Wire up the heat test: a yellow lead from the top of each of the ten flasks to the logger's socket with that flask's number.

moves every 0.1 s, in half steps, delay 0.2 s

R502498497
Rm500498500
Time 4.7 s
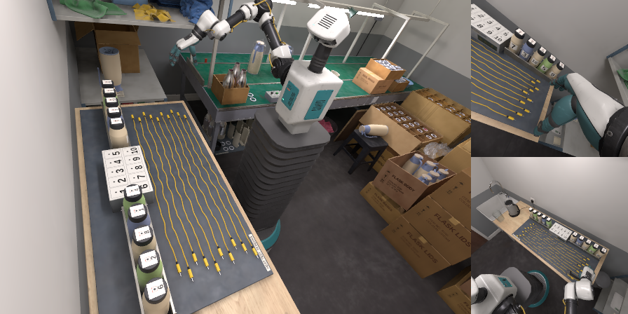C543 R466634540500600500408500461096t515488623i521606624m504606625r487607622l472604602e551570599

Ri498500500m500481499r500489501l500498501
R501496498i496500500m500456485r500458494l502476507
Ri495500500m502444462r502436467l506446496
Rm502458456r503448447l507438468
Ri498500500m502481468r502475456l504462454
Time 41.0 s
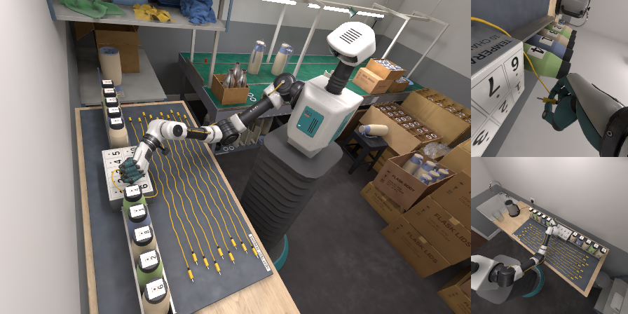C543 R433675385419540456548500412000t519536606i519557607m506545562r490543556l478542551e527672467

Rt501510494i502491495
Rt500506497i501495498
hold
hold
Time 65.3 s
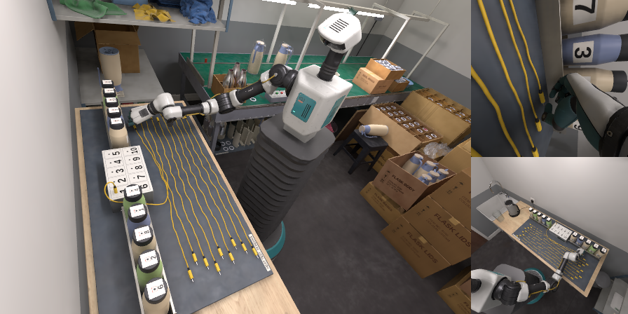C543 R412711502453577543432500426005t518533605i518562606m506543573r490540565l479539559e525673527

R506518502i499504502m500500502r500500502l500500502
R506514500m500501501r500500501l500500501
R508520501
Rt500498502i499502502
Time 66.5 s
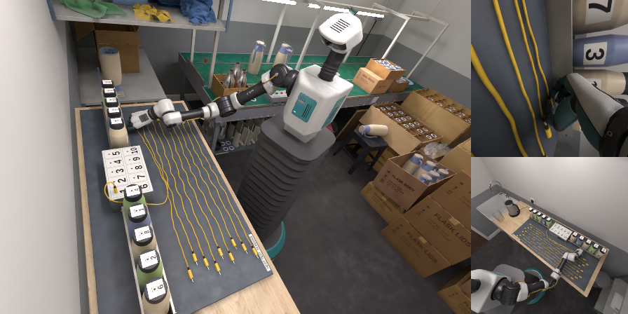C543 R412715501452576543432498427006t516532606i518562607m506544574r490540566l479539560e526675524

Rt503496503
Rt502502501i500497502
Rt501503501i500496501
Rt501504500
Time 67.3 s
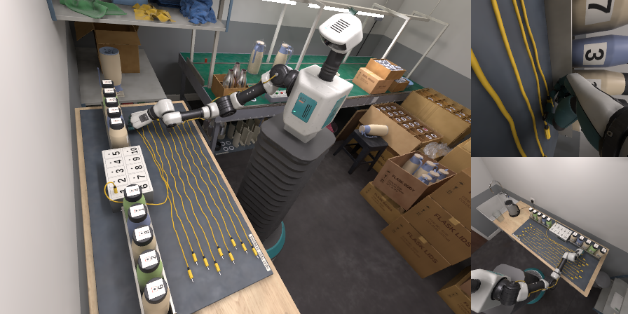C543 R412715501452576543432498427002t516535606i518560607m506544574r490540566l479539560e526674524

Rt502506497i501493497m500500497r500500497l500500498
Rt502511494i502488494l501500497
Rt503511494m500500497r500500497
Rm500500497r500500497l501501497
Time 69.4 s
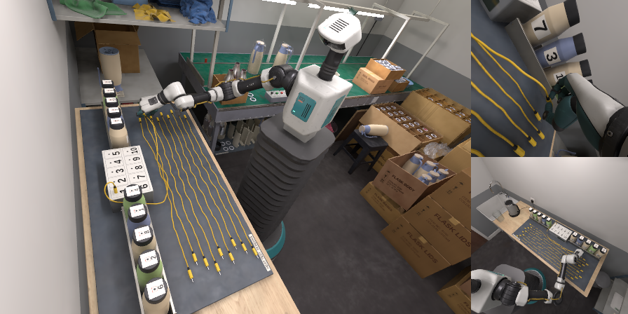C543 R426694501464590525421484441001t517535606i518557607m507545562r490543556l478542551e527664550

R532448420451526488500t501508496i501493497
R532452420453526489500t501505497i501496498
R532452420453524489500
R535452419452524491500
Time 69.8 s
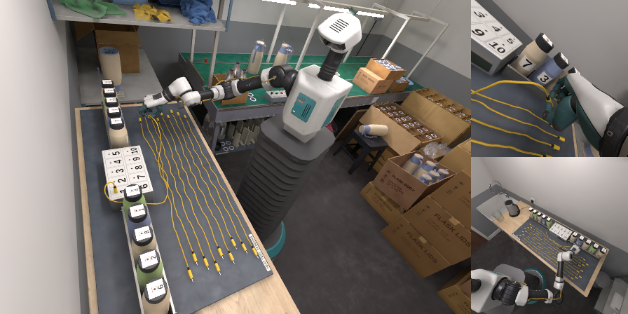C543 R434684487473596501411475462001t518535606i518557607m507545562r490543555l478542551e526665548

R535452419452524491500
R533452418453526489500t501506498i501495498
R532452420453526489500
R533452418452524491500
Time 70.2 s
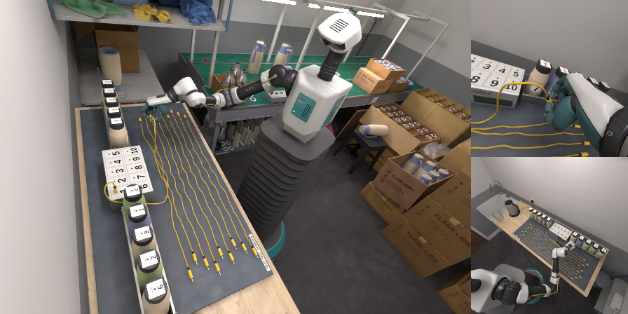C543 R441674467478592469404474491001t518535606i519557607m507545562r490543555l478542551e527673535

R535452419452524491500
R534454421455524489500
R533456423457524490500
R530460432460520492500
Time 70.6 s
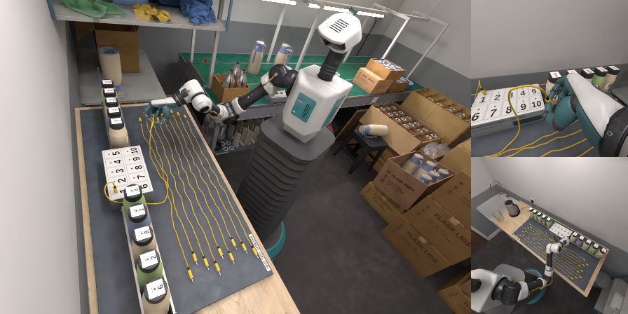C543 R447665451477581446403481514001t518535607i519557608m507545562r490543555l478542551e531680515

R525466445468516494500
R520474458476512495500
R513480471486508497500
R507488486
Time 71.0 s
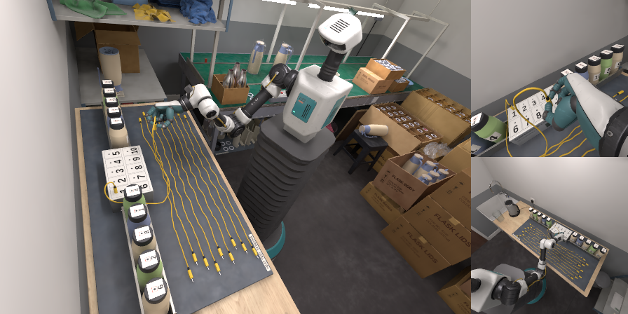C543 R453655434471562427406496534001t518535607i519557608m507545562r490543555l478542551e538683495

R504494495498500499500
hold
hold
hold
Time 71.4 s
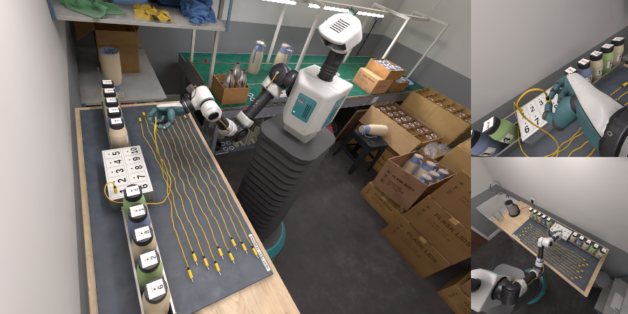C543 R455653430469558424407500538001t518535607i519557608m507545562r490543555l478542551e541682489

R504496500
hold
B501504500
B503513500
B506524499
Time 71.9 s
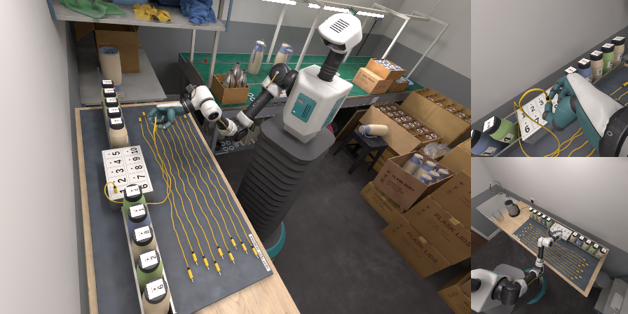C543 R455653430469557424407500537001t518535607i519557608m507545562r490543555l478542551e541682489

B509536499
B511546499
B512554499
B514558499
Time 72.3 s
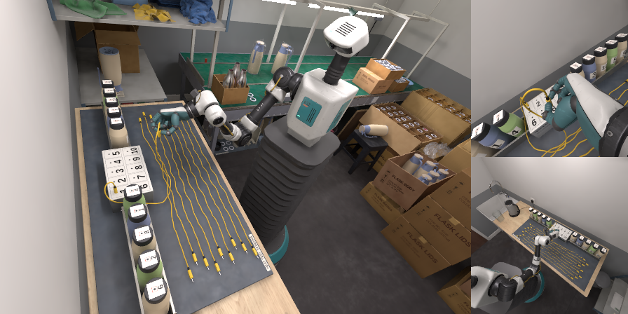C543 R461653421469557424407500538001t518535607i519557608m507545562r490543555l478542551e547682479

B515561499
B515561499
B514561499
B514557499
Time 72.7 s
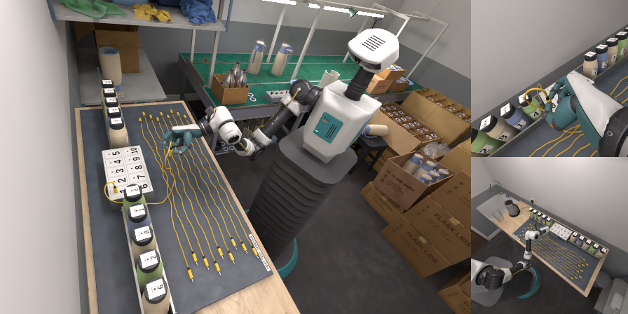C543 R475653398469558424407500538001t518535607i519557608m507545562r490543555l478542551e560682458

B512551499
B510544499
B508534499
B506523500
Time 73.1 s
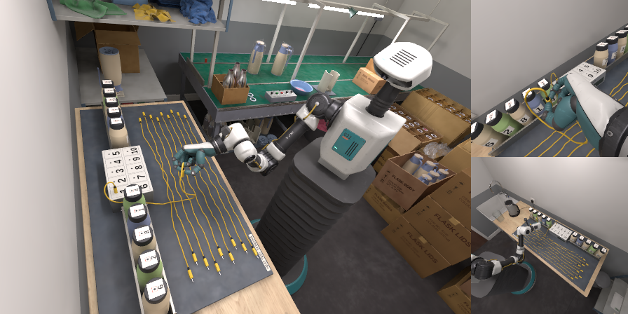C543 R487653379469558424408500538001t518535607i519557608m507545562r490543555l478542551e573682438

B503512500
hold
hold
hold
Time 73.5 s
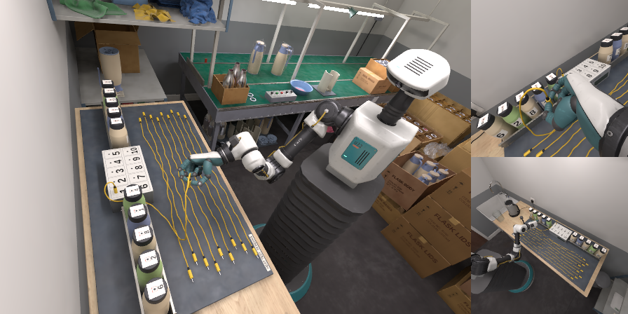C543 R493653369469558425408500538001t518535607i519557608m507545562r490543555l478542551e579683428

hold
hold
hold
hold
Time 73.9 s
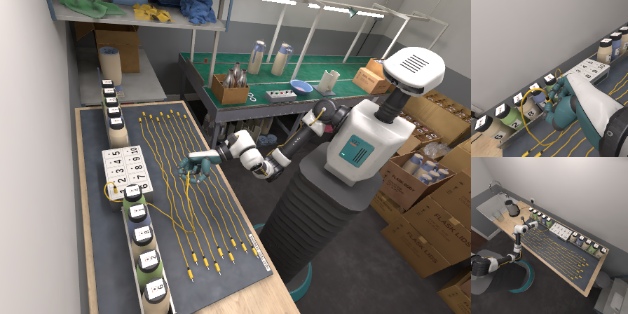C543 R492653371469557424408500538001t518535607i519557608m507545562r490543555l478542551e579682428

hold
hold
hold
R505496498
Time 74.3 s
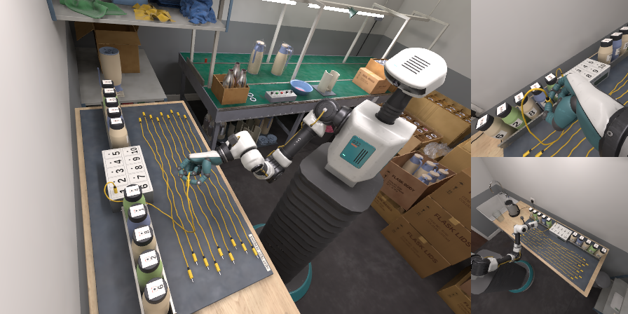C543 R493653370469558424408500538001t518535607i519557608m507545562r490543555l478542551e579682428

hold
R494496494500506500500
R475496487500514500500
R451496476500524500500
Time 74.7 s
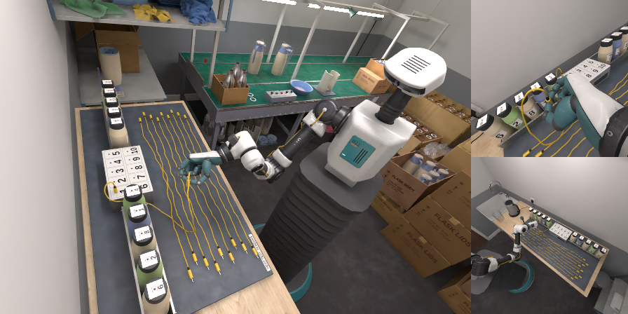C543 R492653370468558424408500539001t518535607i519557608m507545562r490543555l478542551e579682428

R432498465500534500500
R423500459500540500500t501507496i500494497
R424502457499542502500t501509495i501493496
R428504459499540502500t501511494i501491495
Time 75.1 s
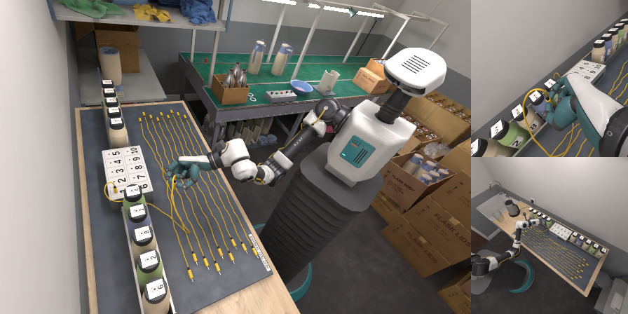C543 R480653365455558432417501555001t518535607i519557608m507545562r490543556l478542551e577677418

R438506460499536502500t502512493i502490494
R445508463499532502500t502514492i502488493
R454508468500522500500
R467508475
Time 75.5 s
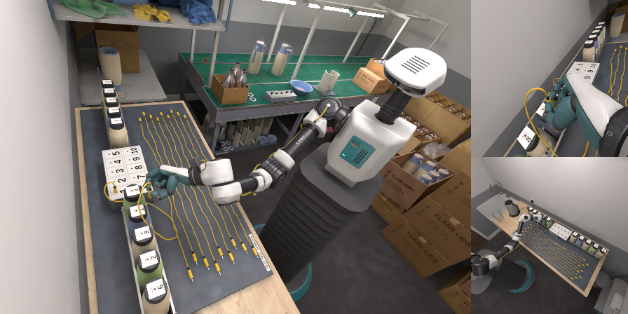C543 R465655356438557446435500576001t518535607i518557607m507545562r490543556l478542551e572664406

R482506485
Rt503510495i497490494
Rt503506497i496493496
Rt503505498i497494496
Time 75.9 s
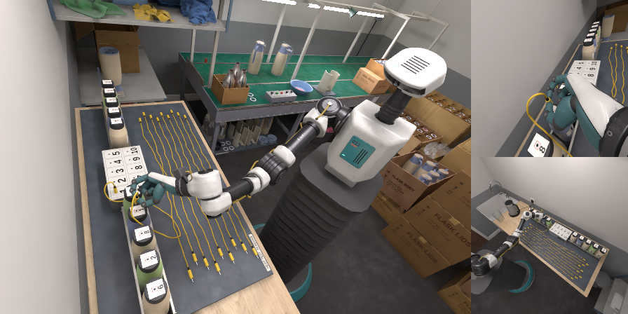C543 R458657352435558451440501580000t517537606i524557608m507545562r490543556l478542551e567653400

Ri499494496
Ri500494497
hold
hold
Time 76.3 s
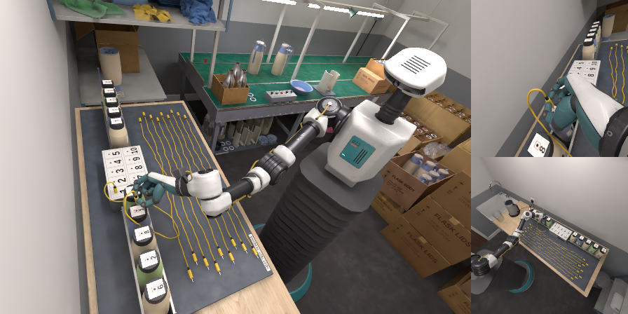C543 R458657352435557450440501580001t519535607i519557608m507545562r490543556l478542551e567653400

hold
hold
hold
R499502497500500511500
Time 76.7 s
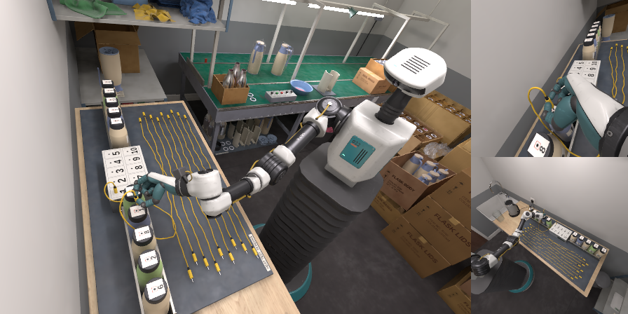C543 R458657352435558450440501580001t519535607i518557608m507545562r490543556l478542551e567653400

R498508495501500520500
R499516496503500520500t500508496
R503514497502500518500t500507496i501495497
R504514499500500511500
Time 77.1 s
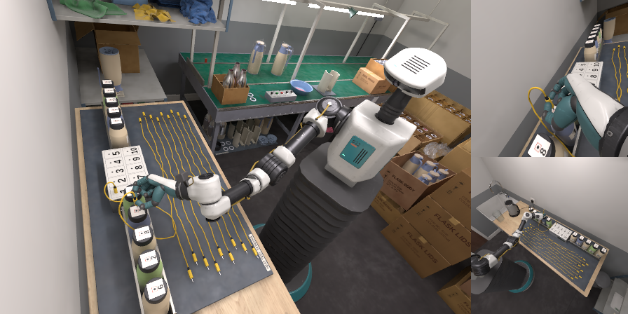C543 R457659351430552451440495580001t519535607i518557608m507545562r490543556l478542551e567655401

R504512499
R504508501499500502500
R504508501
hold
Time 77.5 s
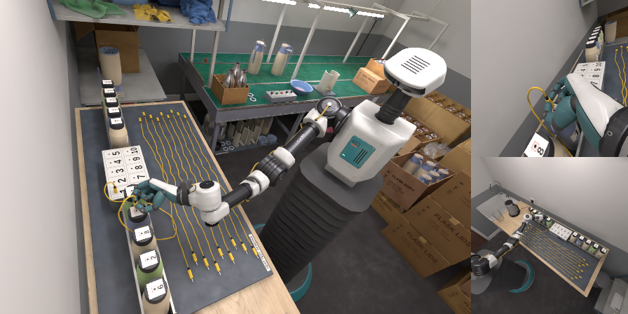C543 R457662351427548451441491580001t519535607i518557607m507545562r490543556l478542551e569657402

hold
hold
hold
hold
R504498501
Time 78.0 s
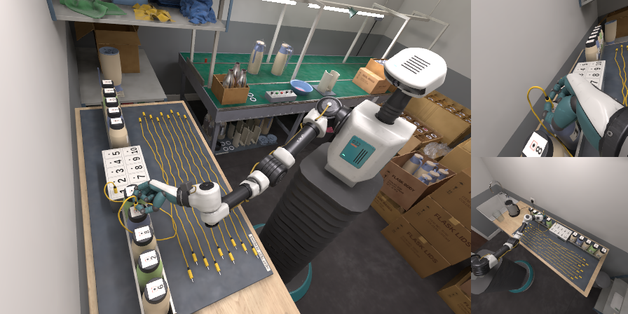C543 R457663351427548451441491580001t519535607i519557607m507545562r490543556l478542551e569658402

hold
hold
hold
hold
hold
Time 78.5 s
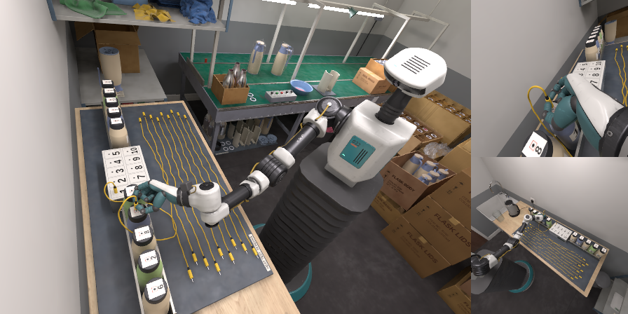C543 R457663351427548451441491580001t519535607i519557607m507545562r490543556l478542551e569658402

hold
R503496499508500501500t498508496i501494497
R503496497515500501500t499512493i502490495m500500501r500500501l500500501
R506498496513500505500
